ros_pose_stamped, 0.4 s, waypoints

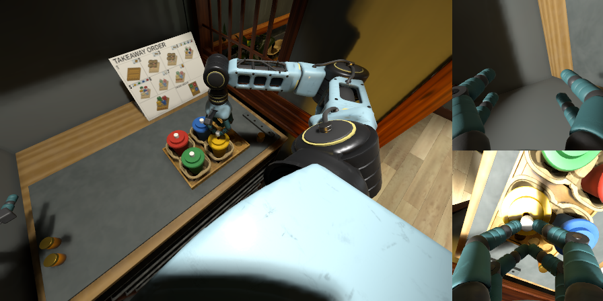R 401 -315 1016, 0 0 -100, 91 42 0, 11, tips 18 -14 130, 19 13 130, -19 7 128, -19 -4 128. L 573 246 1129, 91 -28 -30, -23 26 -94, 83, tips 19 50 131, 19 -49 131, -19 -50 131, -19 50 131. Base. Head -45 57. Camera 102 -50 1475, 38 -39 -84, -71 -71 0
right_pose: {position: {x: 0.4014, y: -0.3153, z: 1.0158}, orientation: {x: 0.538, y: 0.843, z: 0.002, w: 0.001}}
right_gripper: {position: 0.0111}
right_thumb: {thumb_x: 0.0183, thumb_y: -0.0144, thumb_z: 0.1302}
right_index: {index_x: 0.0186, index_y: 0.0130, index_z: 0.1304}
right_middle: {middle_x: -0.0186, middle_y: 0.0066, middle_z: 0.1280}
right_ring: {ring_x: -0.0186, ring_y: -0.0042, ring_z: 0.1281}
left_pose: {position: {x: 0.5734, y: 0.2457, z: 1.1290}, orientation: {x: -0.418, y: 0.691, z: -0.439, w: 0.394}}
left_gripper: {position: 0.0831}
left_thumb: {thumb_x: 0.0186, thumb_y: 0.0502, thumb_z: 0.1307}
left_index: {index_x: 0.0186, index_y: -0.0492, index_z: 0.1309}
left_middle: {middle_x: -0.0186, middle_y: -0.0500, middle_z: 0.1307}
left_ring: {ring_x: -0.0186, ring_y: 0.0497, ring_z: 0.1311}
base: {forward: 0.0000, left: 0.0000, turn_left: 0.000}
head: {pan: -0.786, tilt: 0.993}

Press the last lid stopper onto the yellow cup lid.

right_pose: {position: {x: 0.4005, y: -0.3164, z: 1.0152}, orientation: {x: 0.538, y: 0.843, z: 0.002, w: 0.001}}
right_gripper: {position: 0.0000}
right_thumb: {thumb_x: 0.0183, thumb_y: 0.0006, thumb_z: 0.1238}
right_index: {index_x: 0.0186, index_y: -0.0104, index_z: 0.1186}
right_middle: {middle_x: -0.0186, middle_y: -0.0083, middle_z: 0.1198}
right_ring: {ring_x: -0.0186, ring_y: 0.0118, ring_z: 0.1187}
left_pose: {position: {x: 0.5735, y: 0.2458, z: 1.1289}, orientation: {x: -0.418, y: 0.690, z: -0.440, w: 0.394}}
left_thumb: {thumb_x: 0.0186, thumb_y: 0.0507, thumb_z: 0.1307}
left_ring: {ring_x: -0.0186, ring_y: 0.0498, ring_z: 0.1310}
head: {pan: -0.784, tilt: 0.994}
